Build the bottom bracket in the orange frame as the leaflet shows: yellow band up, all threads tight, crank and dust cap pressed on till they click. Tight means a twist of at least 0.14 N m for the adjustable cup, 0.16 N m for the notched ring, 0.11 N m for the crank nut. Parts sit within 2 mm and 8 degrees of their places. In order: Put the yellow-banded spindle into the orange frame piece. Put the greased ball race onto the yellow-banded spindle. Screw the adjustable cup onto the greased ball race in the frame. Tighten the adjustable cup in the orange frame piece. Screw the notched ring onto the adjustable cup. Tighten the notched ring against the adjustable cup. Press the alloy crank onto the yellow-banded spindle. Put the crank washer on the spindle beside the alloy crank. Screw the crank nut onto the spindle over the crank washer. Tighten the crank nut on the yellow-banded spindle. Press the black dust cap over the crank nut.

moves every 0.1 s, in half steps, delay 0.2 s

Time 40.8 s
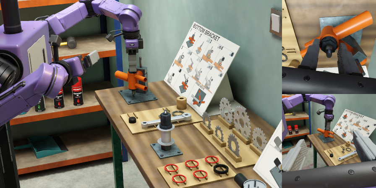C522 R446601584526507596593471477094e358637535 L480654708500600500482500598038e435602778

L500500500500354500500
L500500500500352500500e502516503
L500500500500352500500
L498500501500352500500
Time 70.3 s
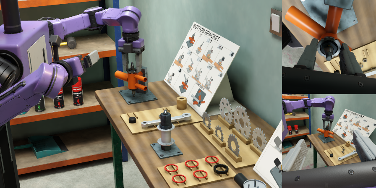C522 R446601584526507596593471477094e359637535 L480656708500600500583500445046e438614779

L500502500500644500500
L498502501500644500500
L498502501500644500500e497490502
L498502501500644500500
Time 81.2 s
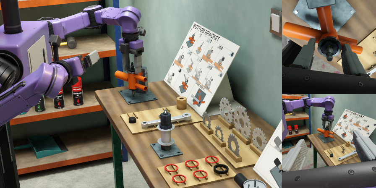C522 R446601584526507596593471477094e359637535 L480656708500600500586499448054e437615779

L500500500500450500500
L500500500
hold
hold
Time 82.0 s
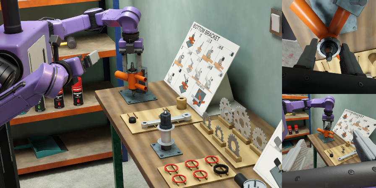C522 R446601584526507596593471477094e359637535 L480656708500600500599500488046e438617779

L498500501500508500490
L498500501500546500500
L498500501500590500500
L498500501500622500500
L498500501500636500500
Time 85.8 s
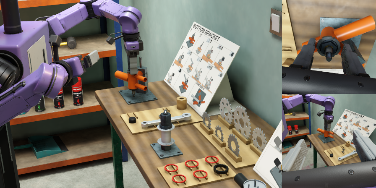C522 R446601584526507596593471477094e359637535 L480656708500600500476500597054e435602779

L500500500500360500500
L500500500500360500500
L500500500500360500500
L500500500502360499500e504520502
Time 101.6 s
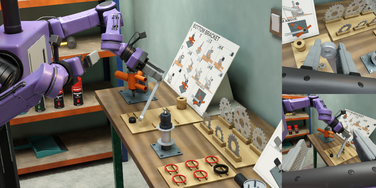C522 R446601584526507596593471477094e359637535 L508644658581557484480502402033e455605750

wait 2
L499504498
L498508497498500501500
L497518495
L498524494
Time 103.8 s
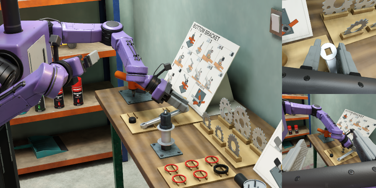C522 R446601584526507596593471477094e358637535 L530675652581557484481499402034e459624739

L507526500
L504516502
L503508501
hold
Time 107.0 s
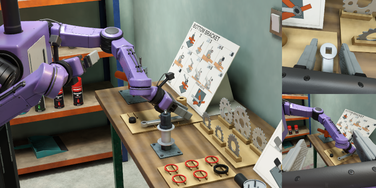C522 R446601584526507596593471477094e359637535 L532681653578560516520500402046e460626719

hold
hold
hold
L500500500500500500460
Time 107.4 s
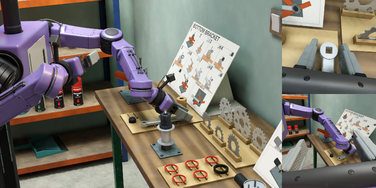C522 R446601584526507596593471477094e359637535 L532683653578560516520500402046e460627719

L500500500500500500460
L500500500500500500460
L500500500500500500490
L500500500500500500490
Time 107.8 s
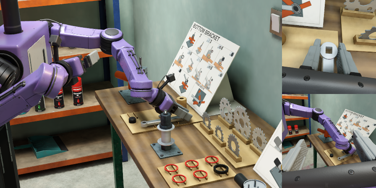C522 R446601584526507596593471477094e359637535 L532683653578560516520500402034e460627719

L500500500500500500490
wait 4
L500498500
L500494500
L500484500
L498474501
L496462505
L494454506498500501500
L494452506
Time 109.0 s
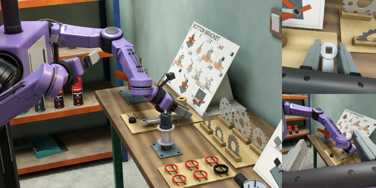C522 R447601584526507596593471477094e359637535 L532680653578560516520501402034e460626720

L495456503
L498466504
L497476502
hold
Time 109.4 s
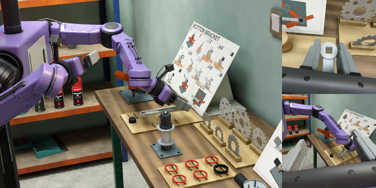C522 R446601584526507596593471477094e359637535 L531673654578560516520500402034e460622722

hold
hold
hold
L496494505500506500500
L490488511500510500500
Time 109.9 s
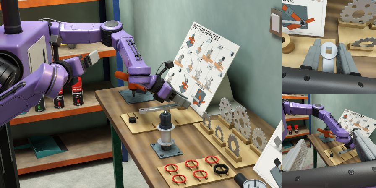C522 R446601584526507596593471477094e359637535 L531670654578560516520500402034e460620723

L481478522500520500500
L471468533501530502500
L461454544499540503500
L451444553499550503500
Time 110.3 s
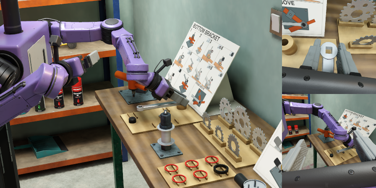C522 R447601584526507596593471477094e359637535 L529668656579560510513500401034e460619727

L442436558498556501500
L439430560500560500500
L436428563500562500500
L436428563501564502500
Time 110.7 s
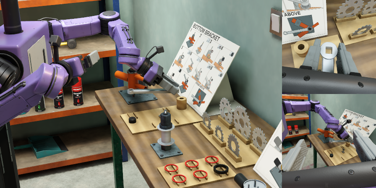C522 R446601584526507596593471477094e359637535 L520658666578561484479500402034e454615755

L432432565501564502500
L432436567499564503500
L428440570498564501500
L426446573498564501500
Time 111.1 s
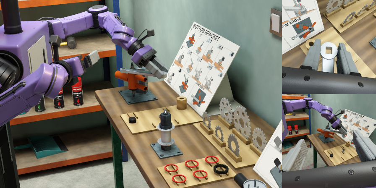C522 R446601584526507596593471477094e359637535 L508646677566562457445501416034e439613778

L424456575500564500500
L422470578500564500500
L421486577498564501500
L424500575498560501500
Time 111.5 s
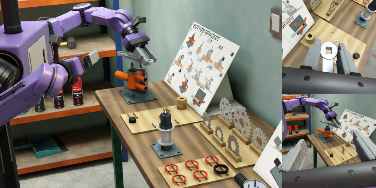C522 R446601584526507596593471477094e359637535 L495639690546562437419501442035e420614791

L433510566498554501500
L445516554498546501500
L459516540501534502500
L472514527501524502500
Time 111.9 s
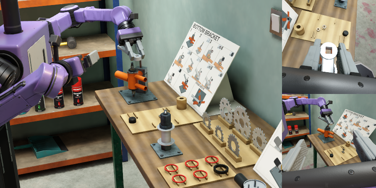C522 R446601584526507596593471477094e359637535 L484640702524562425405501470035e407617796

hold
hold
L498502501500502500500
hold
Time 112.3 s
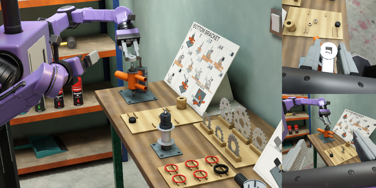C522 R446601584526507596593471477094e359637535 L480642705516562423402500480035e404618797

hold
hold
L498500501500502500500
L499504503
L499512503500504500500
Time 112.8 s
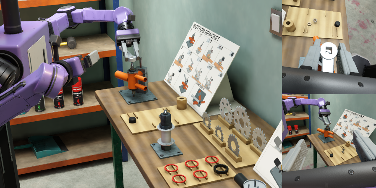C522 R446601584526507596593471477094e359637535 L480642705516562423402501480035e404618797

L499520503500504500500
L498524501500504500500
L498524501
L500520500
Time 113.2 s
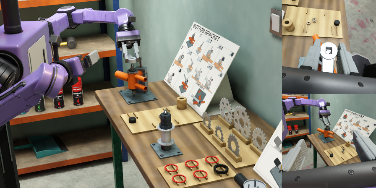C522 R446601584526507596593471477094e359637535 L480644705514561422402501483035e404618797

L500512500
L500506500
hold
hold
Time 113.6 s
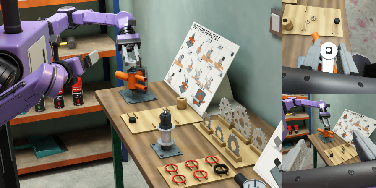C522 R446601584526507596593471477094e359637535 L480647705514561422401501483035e404618797

L500500500
L500498500
L500496500
L501496497
L499498498
L499500498
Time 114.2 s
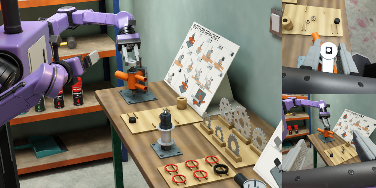C522 R447601584526507596593471477094e359637535 L480647705514561422401501483035e404618797

L500504500
L500506500
hold
hold
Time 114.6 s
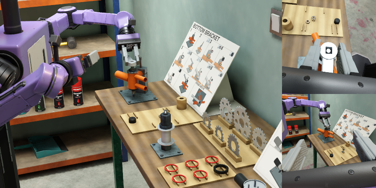C522 R446601584526507596593471477094e359637535 L480647705514561422401501483035e405618797

hold
L500504500
L500508500
L500516500
L499520498
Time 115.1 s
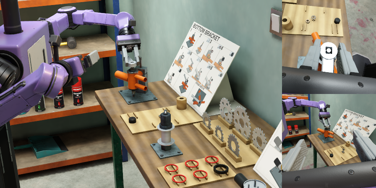C522 R446601584526507596593471477094e359637535 L480648705514561422401501483035e405618797

L499520498
L500518496
L501516497
L502518496
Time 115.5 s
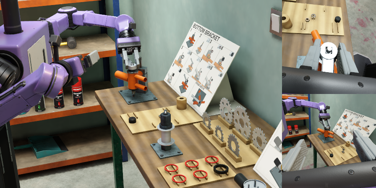C522 R446601584526507596593471477094e359637535 L480651705514561422401501483035e405618797

L502520496
hold
hold
L501514497
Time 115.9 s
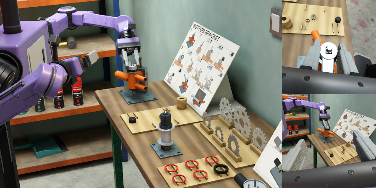C522 R446601584526507596593471477094e359637535 L480651705514560422401501483035e405618797

L501512497
L500506500
L500500500
L499498503
L499494503
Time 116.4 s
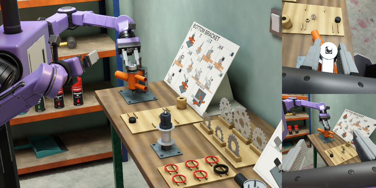C522 R446601584526507596593471477094e359637535 L480651705514560422401501483035e404619797

hold
hold
hold
L498496501500500500512
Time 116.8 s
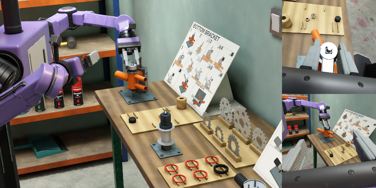C522 R447601584526507596593471477094e359637535 L480651705513561422401500483035e404619797

hold
hold
hold
hold
hold
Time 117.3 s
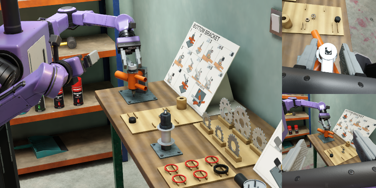C522 R446601584526507596593471477094e359637535 L480650705514561422401501483047e404618797

L502490496
L507476488503498501500
L518458472503496501500
L528450454504492500486
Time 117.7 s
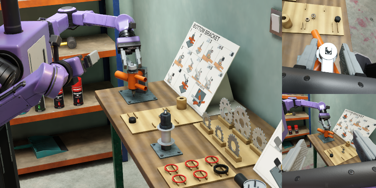C522 R446601584526507596593471477094e359637535 L480649705514561422401500483047e405618797

L541460431506488501500
L549478414506486501500e591488463
L555512403506484501500e597496455
L556542402506484501500
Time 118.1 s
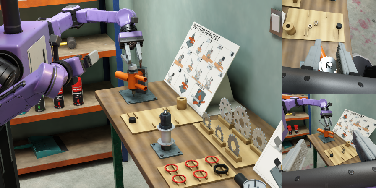C522 R446601584526507596593471477094e359637535 L484643698516563424402501479033e412616795

L555570408506484501500
L551586413506484501500
L548596415506484501500
L547598418506484501500
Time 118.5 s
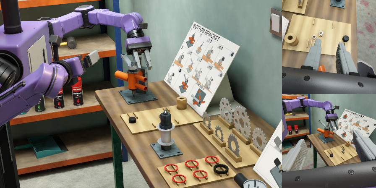C522 R446601584526507596593471477094e359637535 L494647682522566428404500471033e428616786

L545592422506484501500
L542580428506486501500
L533562443504490500500
L524542459503492501500
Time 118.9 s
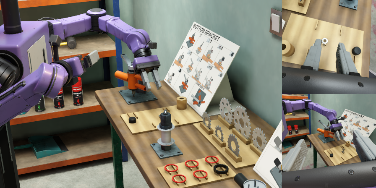C522 R446601584526507596593471477094e359637535 L502663668527569433407500463033e442618775

L512524478
hold
hold
hold
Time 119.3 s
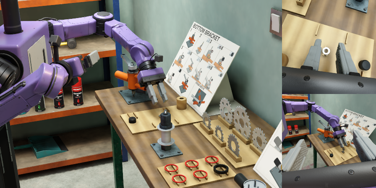C522 R446601584526507596593471477094e359637535 L507672659529571436409500458033e448620766

hold
L502508499
L502516496
L503532493
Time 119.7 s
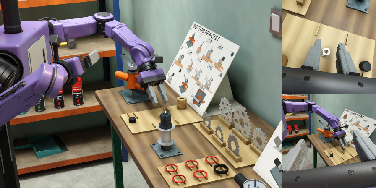C522 R446601584526507596593471477094e359637535 L507672659530571436409500458033e448620766

L505542492
L506546491
L506540491
L503528493
